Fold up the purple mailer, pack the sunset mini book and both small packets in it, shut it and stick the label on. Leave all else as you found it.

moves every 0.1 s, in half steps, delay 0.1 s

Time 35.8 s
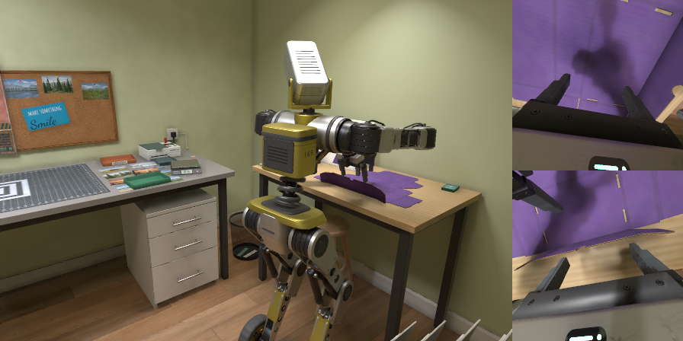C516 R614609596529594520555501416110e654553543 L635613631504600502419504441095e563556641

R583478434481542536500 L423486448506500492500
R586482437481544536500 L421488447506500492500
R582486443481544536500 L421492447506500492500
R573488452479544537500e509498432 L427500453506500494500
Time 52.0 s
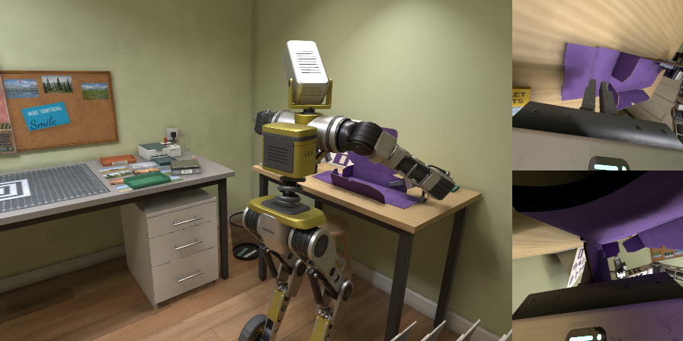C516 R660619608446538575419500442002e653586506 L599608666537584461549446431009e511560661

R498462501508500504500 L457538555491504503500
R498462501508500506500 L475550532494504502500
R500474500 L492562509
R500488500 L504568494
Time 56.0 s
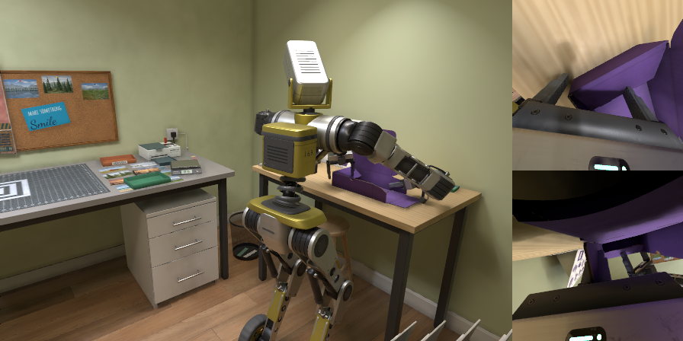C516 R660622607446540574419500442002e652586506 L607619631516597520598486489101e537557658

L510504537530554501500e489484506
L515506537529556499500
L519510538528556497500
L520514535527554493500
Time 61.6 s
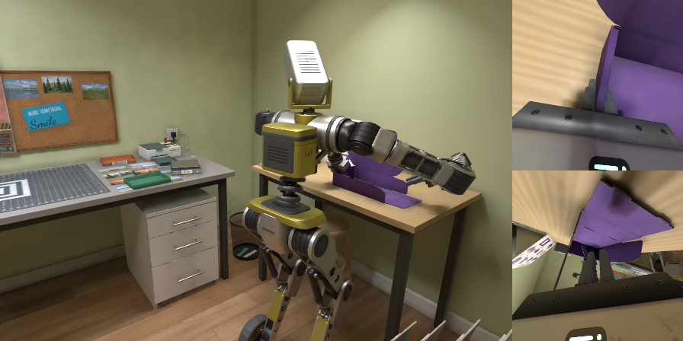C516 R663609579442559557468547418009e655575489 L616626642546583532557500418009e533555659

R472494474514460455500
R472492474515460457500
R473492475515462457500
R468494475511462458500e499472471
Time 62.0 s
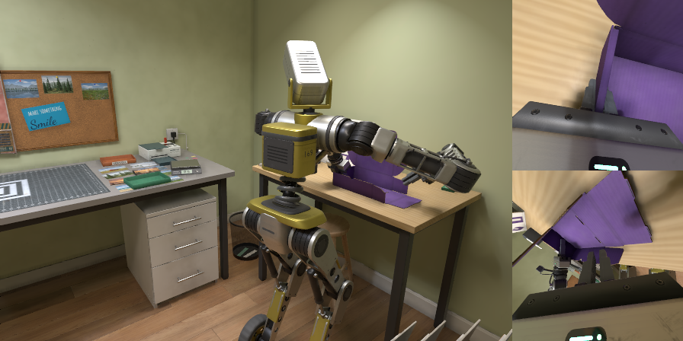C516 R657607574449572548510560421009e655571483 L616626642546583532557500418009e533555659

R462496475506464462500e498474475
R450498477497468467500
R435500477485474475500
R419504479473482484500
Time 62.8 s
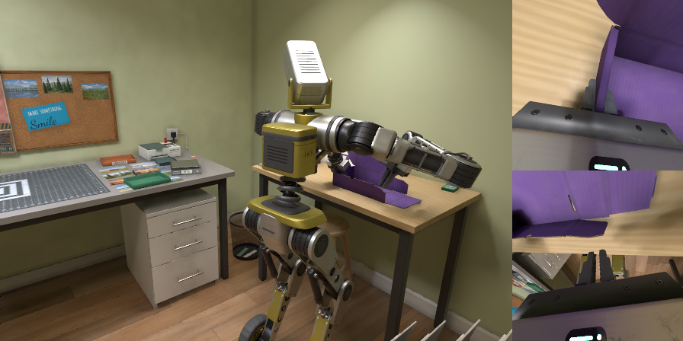C516 R629610565465593514555532423009e657568485 L616626642546583532557500418009e533555659

R479562526500504487500
R508558529509504490500
R531542523517504494500
R553520518525506500500
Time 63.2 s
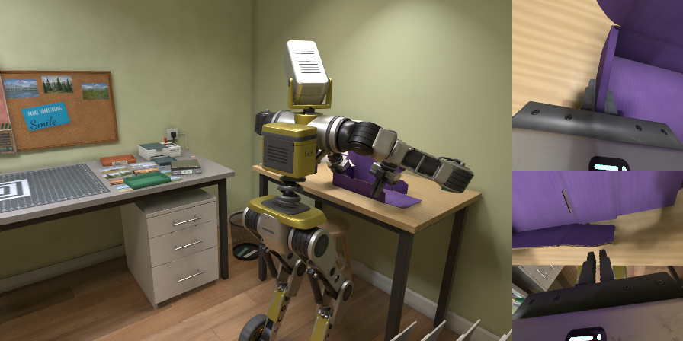C516 R626621570474595515556528422009e656575492 L616626642546583532557500418009e533555659

R566506516530506502500
R567498528529506505500
R558494546525504506500
R538494563516502505500
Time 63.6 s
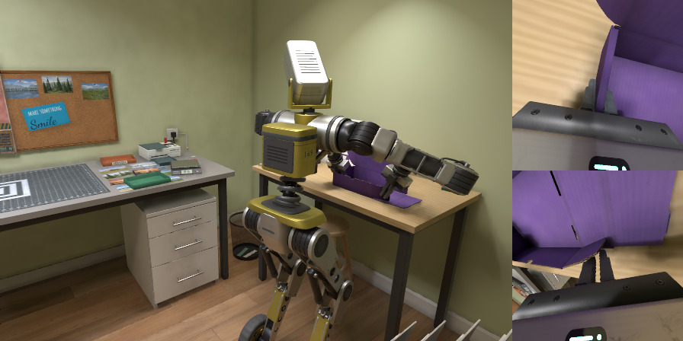C516 R639622575473590535552544427009e654573483 L616626643546583533558500419009e533555659

R516494573509502503500
R491494575
R470496567e507514565
R450500553 L501504497
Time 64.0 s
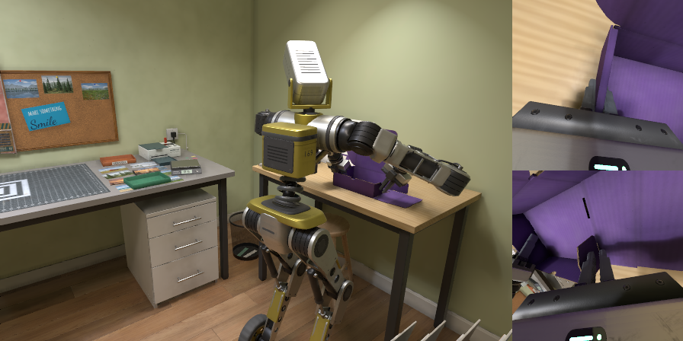C516 R641621589471587540550550429009e655578493 L616626643545583533559500419009e533555659

R442502541
R461504528
R494502521
R543498515503500501500
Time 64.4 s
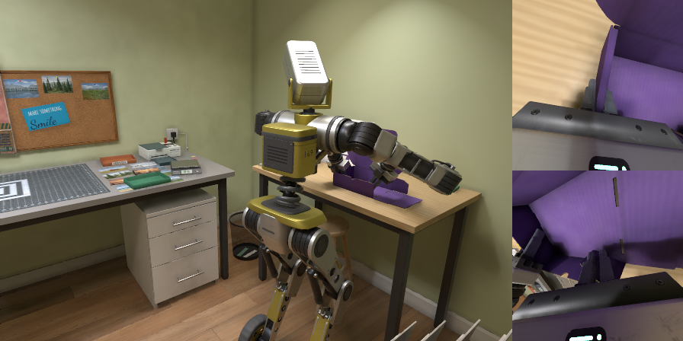C516 R632622597471587541550550429009e655580503 L616626642546583533558500418009e533555659

R579492509505500503500
R593484494506500504500
R592480478508500506500
R585478457510502505500
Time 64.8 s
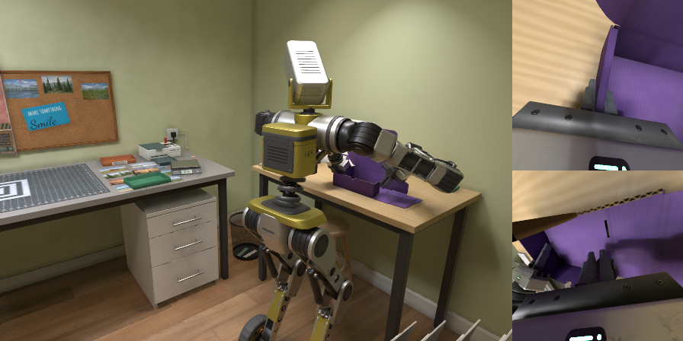C516 R648619598469585544549553431009e656579503 L616626642546583533558500418009e533555659

R578478444509502503500
R575480454509502501500
R571486472508502499500
R544494487504502501500
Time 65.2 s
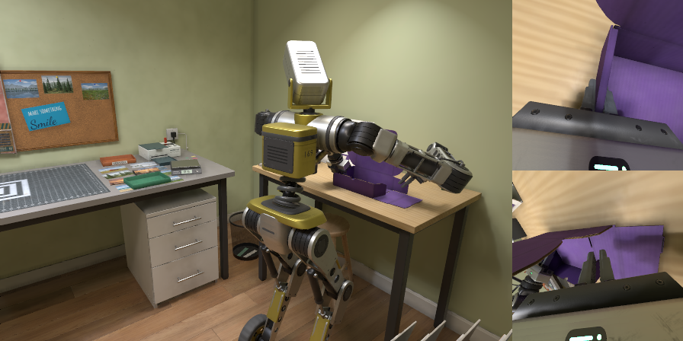C516 R665615588468580550547559435009e656575494 L616626642546583533558500418009e533555659

hold
hold
hold
hold
hold
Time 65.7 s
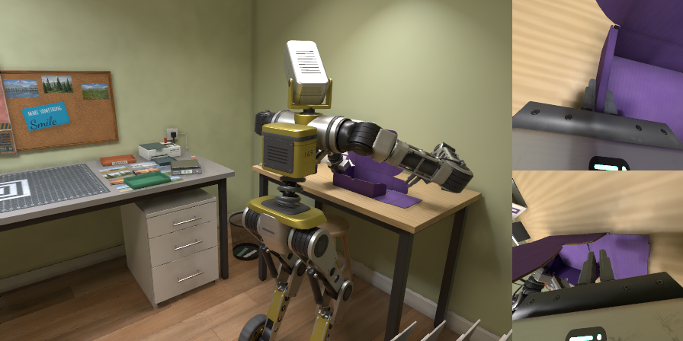C516 R668614587468580551546560435009e657575493 L616626642546583533558500418009e533555659

R529504522
R548512541501502497500
R525524542
R488534527501504497500
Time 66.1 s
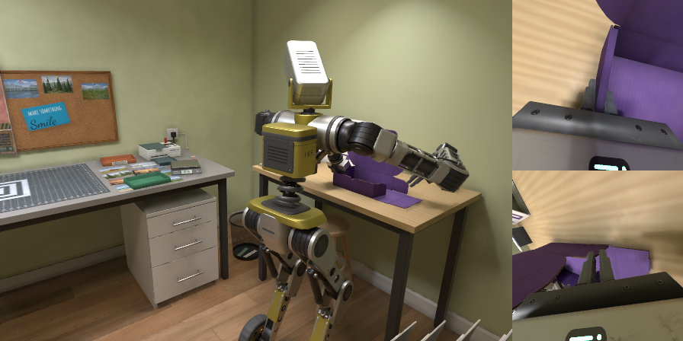C516 R674616592469580552546560435009e657576499 L616626642546583533558500418009e533555659

R458532506501506491500
R431530490502508487500e490504446
R415534493503510484500 L511500496
R410536507502512482500
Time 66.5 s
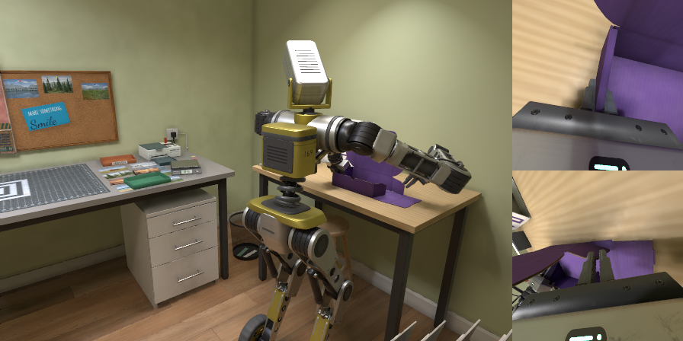C516 R667617591479580556547558434009e656576494 L615626643543584533560501420009e533555659

R418534526501514478500
R429534541499512477500
R449534555495512474500
R469532563493514473500
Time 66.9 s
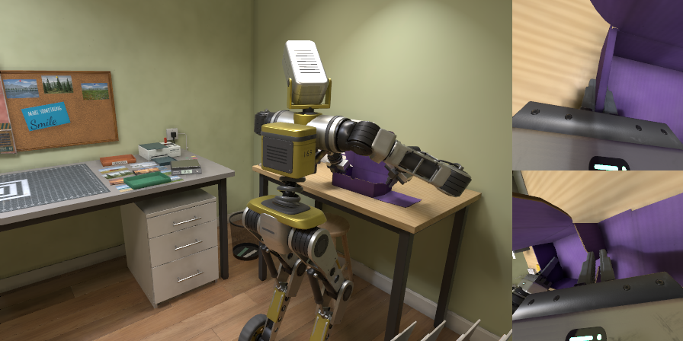C516 R651617597497580560550553432010e655578491 L615626643543584533561501420009e533555659

R490528569489512474500
R501498571494508477500
R496482546494506483500
R489468516497504491500
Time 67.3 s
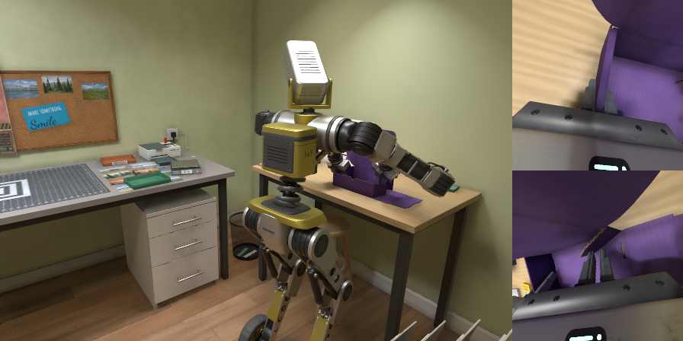C516 R649620611516582555553540425009e654584508 L616626642545583533558500419009e533555659

R482446483498500494500
R484432459500498500500
R497440446499496509500e521464455
R514458440495494516500
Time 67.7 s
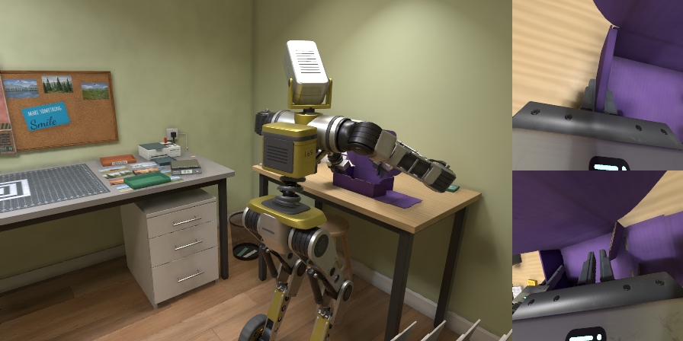C516 R646609606518582555554538425009e655581510 L616626642546583533558500418009e533555659

R531478437493490523500
R539494434493486530500
R543502435494484532500
R545506434496486531500
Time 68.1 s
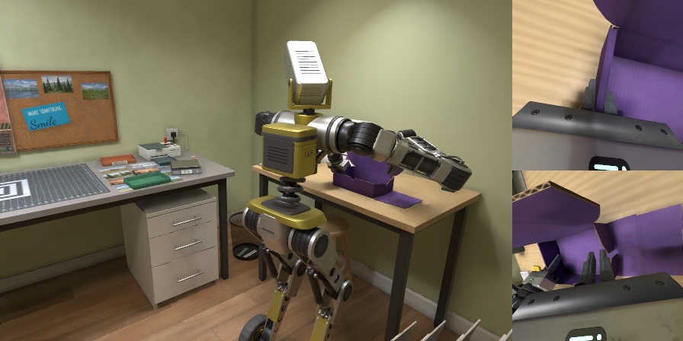C516 R652604593499586551553544427009e658574496 L616626642546583533558500418009e533556659

R548510429496488527500
R549514426497490522500 L502502499
R550520424498492518500 L502492499499498496500
R552526421499492515500 L502480499498498494500
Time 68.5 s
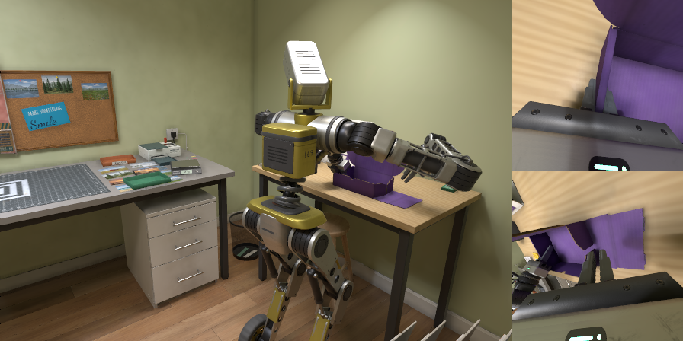C516 R662607577479585548550552431009e656570483 L616626642546583533558500418009e533556659

R551528419500492513500 L502470499496500495500
R548530425499494511500 L502468499494500496500
R533540449499496509500 L502468499494500496500
R516554473499496504500 L502470499494500496500
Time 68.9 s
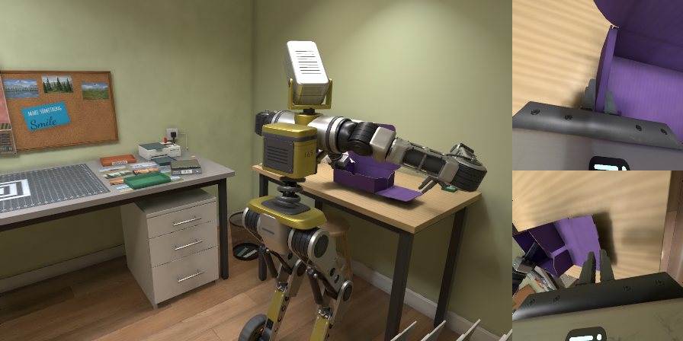C516 R673613561469582547548557433009e653567474 L616620642548582531558496419009e531554660

R501566496 L501482497
R491566511500500500500
R480544528e502518518 L500500500
R475514538e505510520 L500502500
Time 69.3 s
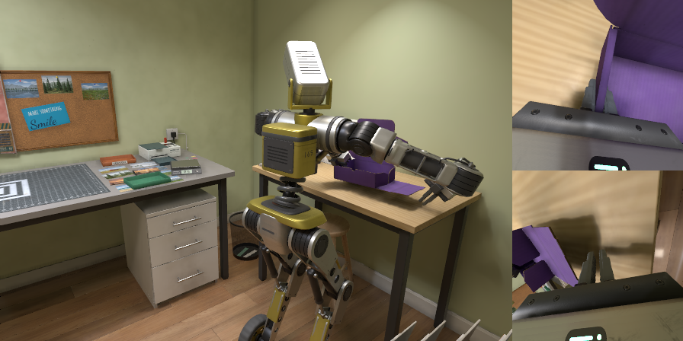C516 R673626561467582547548558433009e652571475 L617617642550582529558494419009e529552660

R475496534e505506515 L498512501502500499500
R481490525e504504511 L498524501503500501500
R479470520 L500530500503500503500
R472446522 L502528499505500503500
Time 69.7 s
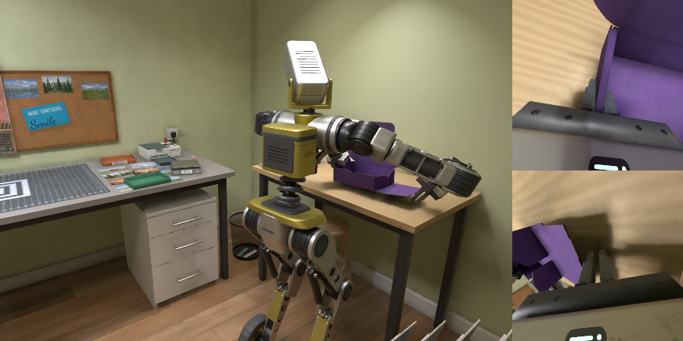C516 R668625568467582547547557433009e652573478 L616620642549582530558496419009e530553660

R467438526 L500530500505500503500
R463440534 L498528501505498503500
R460446543 L497518503
R463454546 L499508503
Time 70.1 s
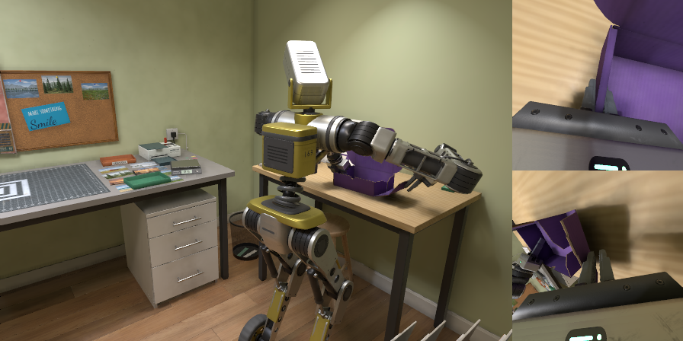C516 R661612574467582547548557433009e654571480 L617626642548582531558497418009e531557659

R475474534
R490492514
hold
hold
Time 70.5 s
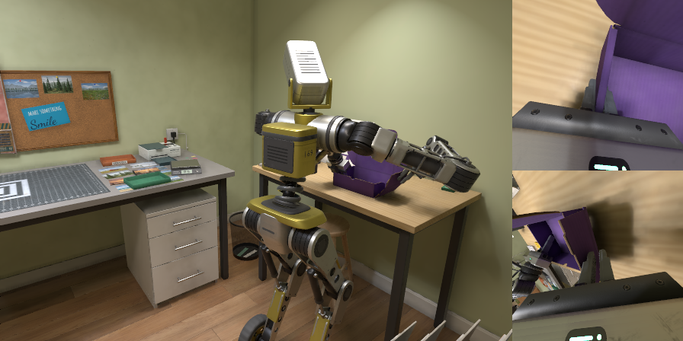C516 R657607579467582547548557433009e656571485 L616626642547582532558500418009e532557659

hold
R502504499492502488540
R501506502483506476540
R486500522483508468540
R470494542485510467540
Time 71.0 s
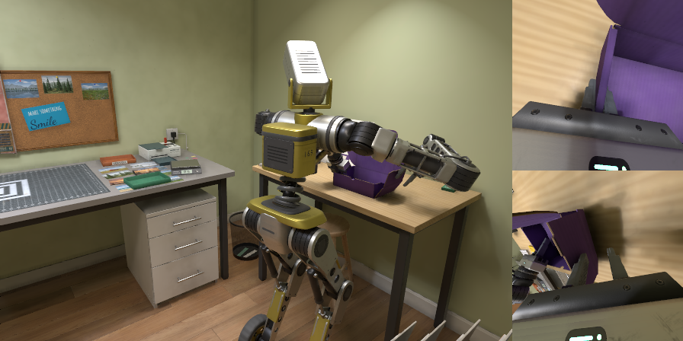C516 R657608579475587543551549429048e656571486 L616626642546582533558500418009e533557659

R462498557491510467530 L501504502501500497500
R464506561497508465500
R471520552499508465500
R481530542501508466500
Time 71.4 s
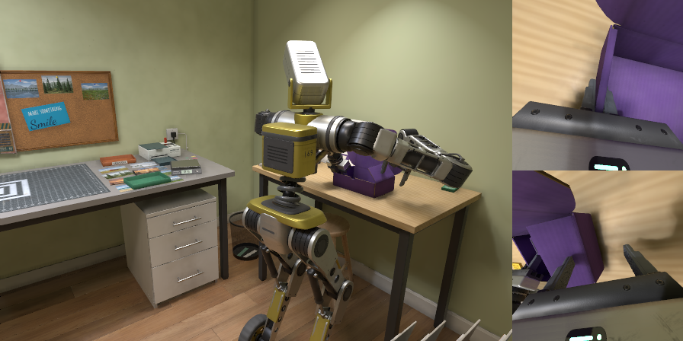C516 R649608591504593537556528422090e658574503 L616626642546583533559499419009e532557659

R494534527500506464500
R504534513500504464500
R508530506498504463500e496510525
R513526500496504463500 Le502498499
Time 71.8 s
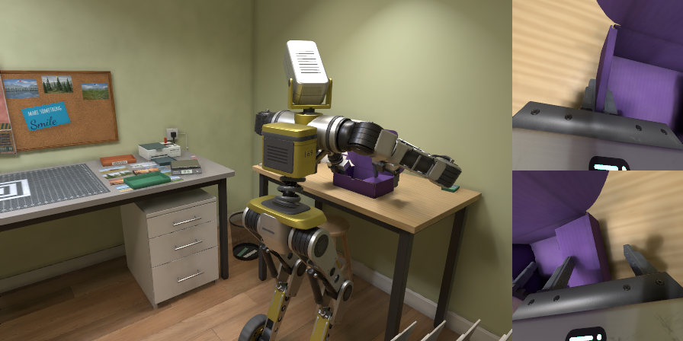C516 R648614596526589537558516420091e657577508 L616626642546583533559500419009e533557659

R513528496494502470500
R513538489495502480500
R509544489497500491500
R506542492
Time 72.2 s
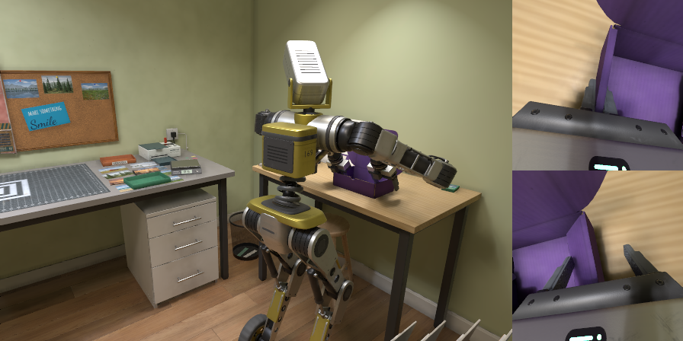C516 R650620595546582534558502419091e656579511 L616626642546583533558500419009e533556659

R499536498
R496526506
R491518511
R489520516
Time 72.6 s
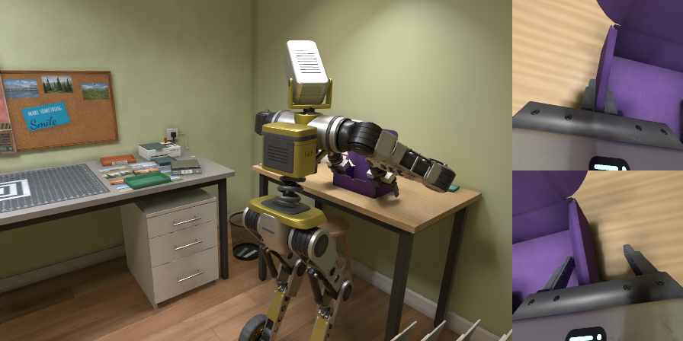C516 R650626595546582534558501419091e655581510 L616626642546583533558500419009e533556659

R490520514 L502504499
R494520508
hold
hold
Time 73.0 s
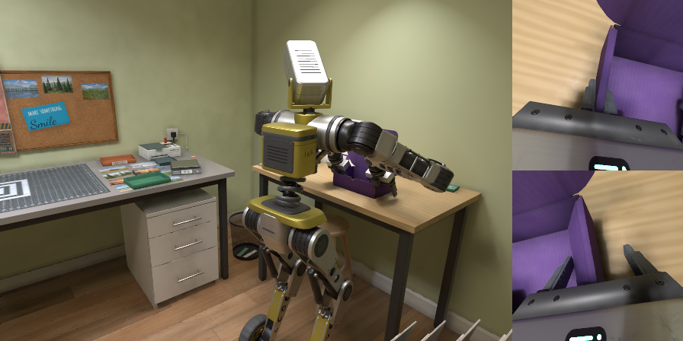C516 R649626596545583534559502419091e654582512 L616626642545583533558500419009e533556659

hold
R497518505498504494460
R497518505498504494460
R499518504501504496460
R501518502501504496460
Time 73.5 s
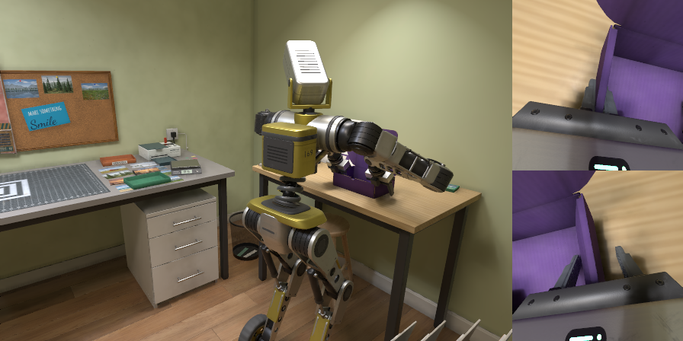C516 R649626597544583534560501420052e654582513 L616626642546582533558500419009e533556659

R505520496500506494469
R508522493
R507516496495502491500
R506506494492500490500
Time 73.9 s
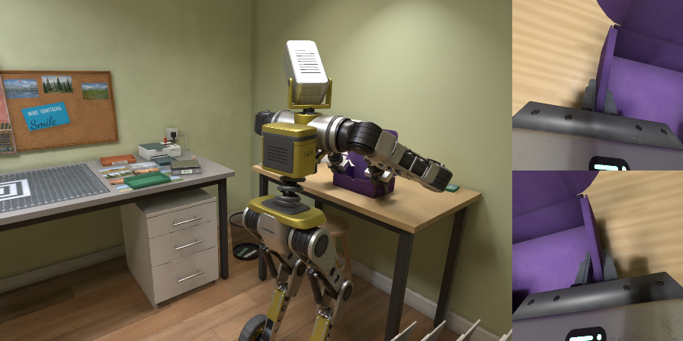C516 R648626597544583534558502419016e654582513 L616626642546583533558500419009e533556659

R506498494490500489500
R507494496492500488500
R506496498492500490500
hold
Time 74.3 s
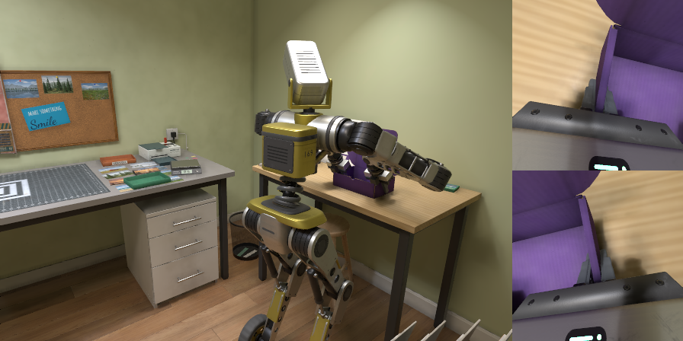C516 R649625596547582531558497419011e654582515 L616626642546582533558500419009e533556659

R504508499496500495497
R503520501
R502530499499502496500
R502540499
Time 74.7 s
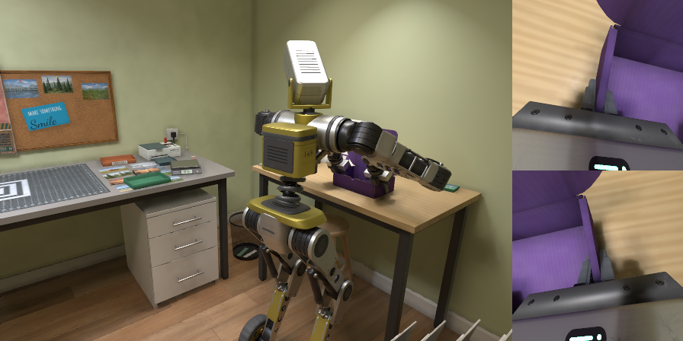C516 R649625596548582531559496419010e654582515 L616626642546582533558500419009e533556659

R502544499e496510506
R501544497
R501534497499502496500
R500514500504502499500
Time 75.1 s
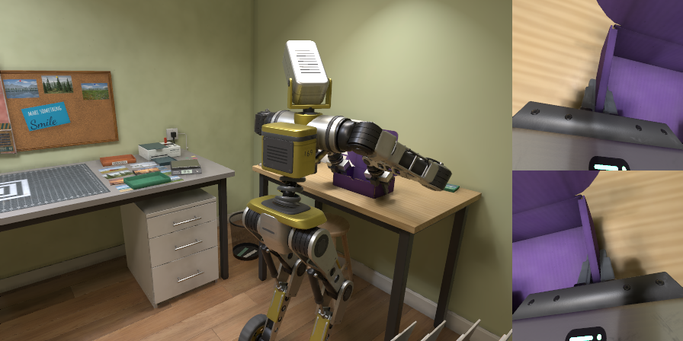C516 R649626597547583531559497419010e654582515 L616626642544584532559500419009e533556659

R500502500506502500500
hold
hold
R501504502501500496496
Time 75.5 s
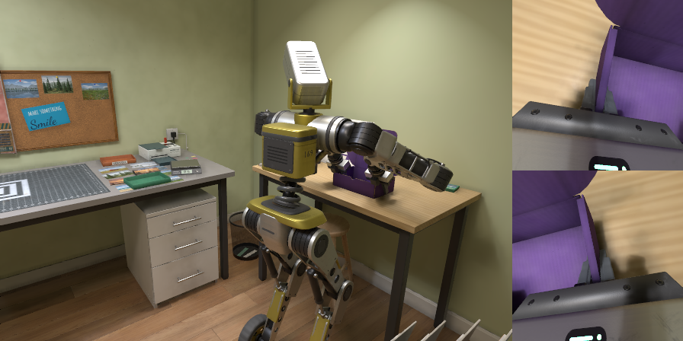C516 R649626597545583533558500419010e655582513 L616626642545583533559500419009e533556659

R501504502501500497509
hold
hold
hold
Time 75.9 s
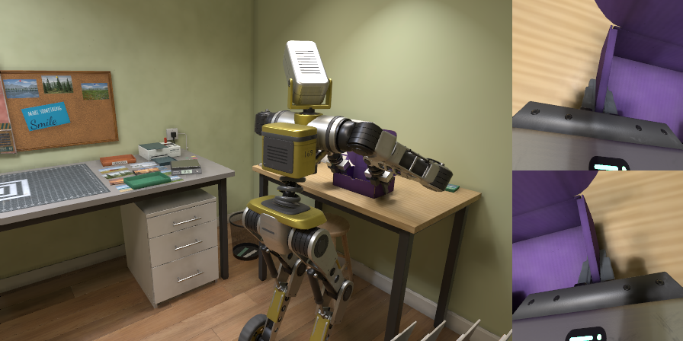C516 R649626596546583533558500419010e655582513 L616626642546582533558500419009e533556659

hold
R500500500500500500500 L500500500500500500500
hold
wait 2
R503502501500500500520 L500502500500500500540
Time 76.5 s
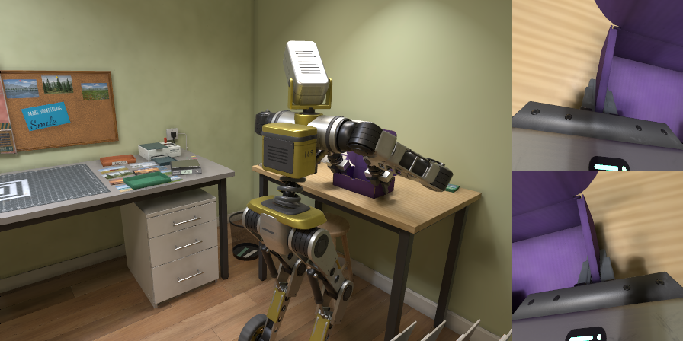C516 R649626596545583533558500419010e655582513 L616626642546582533558500419009e533556659

L500502500500500500540
L500504500500500500540
L500504500500500500540
L500504500500500500540
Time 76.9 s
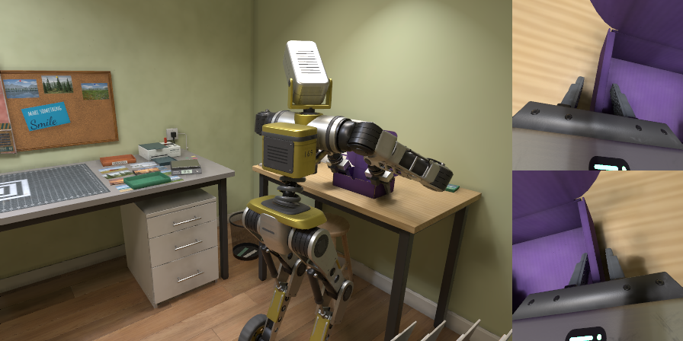C516 R649626596545583533558500419030e655582513 L616626642546582533558500419061e533556659

L500504500500500500516
hold
L501502502
R498494501 L500494500
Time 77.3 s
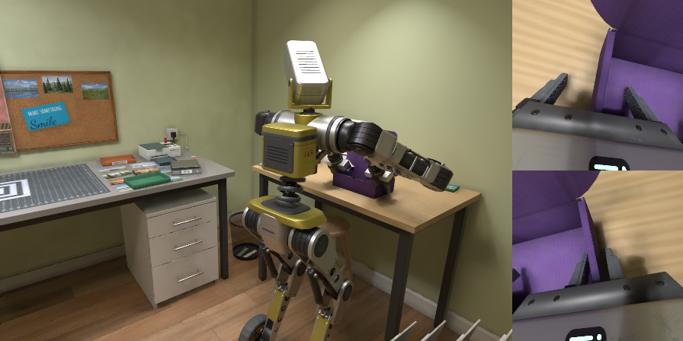C516 R649626596545583533558500419030e655582513 L616626642546583533558500419104e533556659

R497476499498502501500 L497476499499500503500
R494452496494502508500 L494452496493502511500
R489434491489500516500 L489430491486500520500
R485428488484496522500 L478424492483500525500
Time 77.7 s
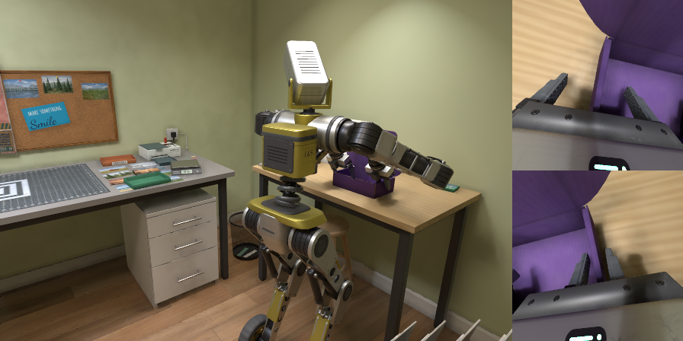C516 R648619596542586530558500418030e655580514 L615619642542586529558500418104e532552660

R485432482480488523500 L464434506482502527500
R489444474481478519500 L448452526483504525500e460460507
R493462467486464513500e515468470 L428476550486506522500e434476512
R497478461491454510500 L413492567489506518500e417494511
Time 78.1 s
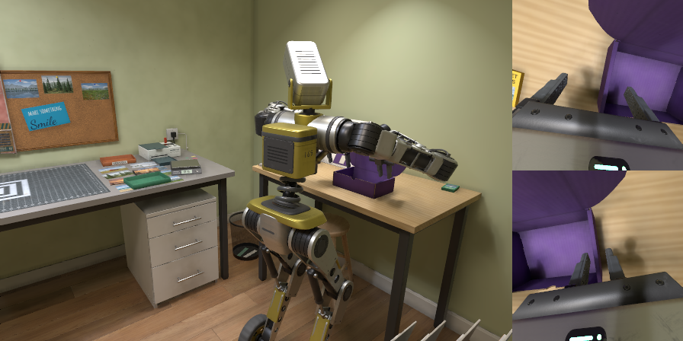C516 R645606591525594522567499426030e658573516 L606606645526595518556500417104e528543661

R500484458492448507500 L407500576489506516500e411498507
R500488456492446507500 L407502576491506516500
R500488458494446506500 L409504575491506516500
R500488458493444504500 L410510572491506516500
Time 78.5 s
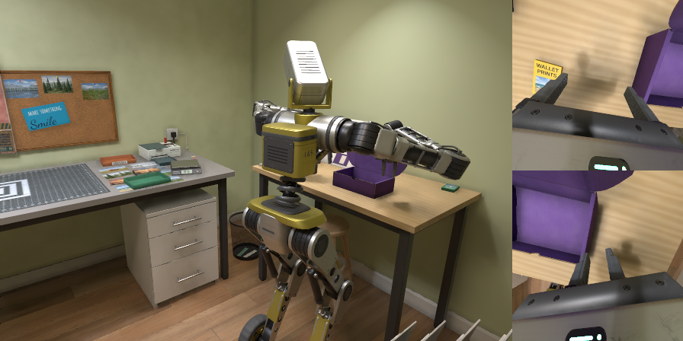C516 R645602582511596524590500457030e660568504 L587606660515598509552500415104e510542662

R500488458491444505500 L414526569491506516500
R500488458491444505500 L417542566492506515500
R500488458492446507500 L422560564492506513500
R500488456492446507500e496492482 L437558551493506511500e482512496
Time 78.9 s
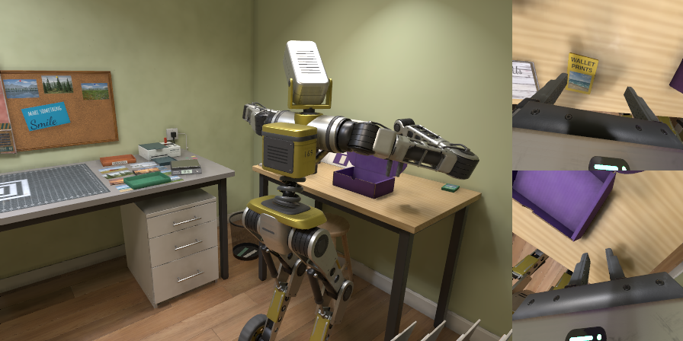C516 R645599573498598520600502496030e660564495 L569612675504600502549500413104e497545661

R500488458493444504500e497484472 L467534528
R500490462495452504500 L492508509
R501494478497474503500 L500500500503500501500
hold
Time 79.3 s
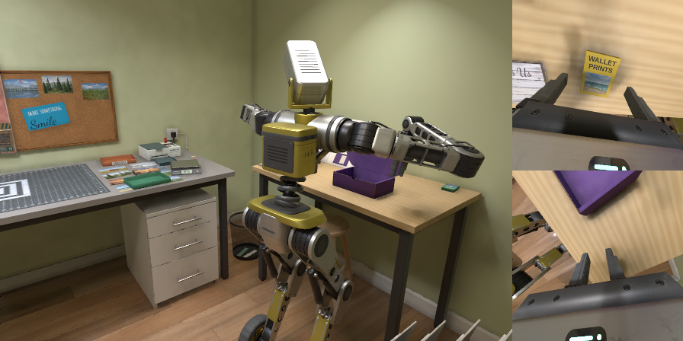C516 R645597565488598514595507532030e659561488 L562618680501600500547499412104e495546661

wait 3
R500500500
hold
hold
L501518497
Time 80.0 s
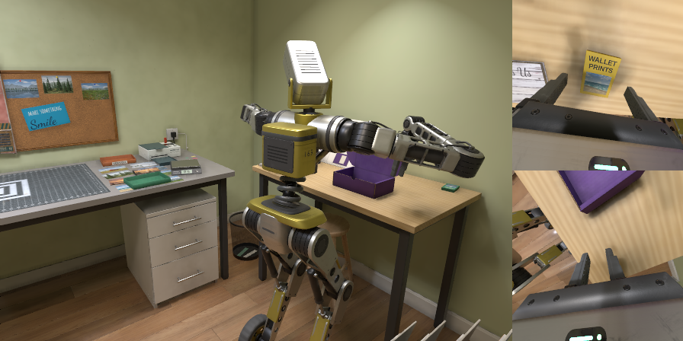C516 R645597565488598513594507532030e659561488 L562618680500600500547500412104e495546661

L503536495
L503540495
L501532497
L499526498
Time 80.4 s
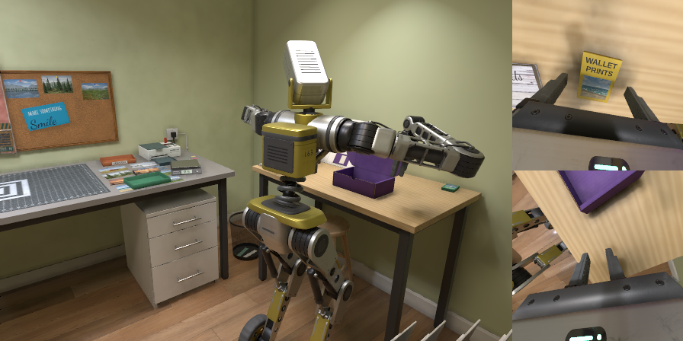C516 R645597565488598513594507532030e659561488 L563625680500600500547500412104e497548661

L500524500
hold
L500504500
hold
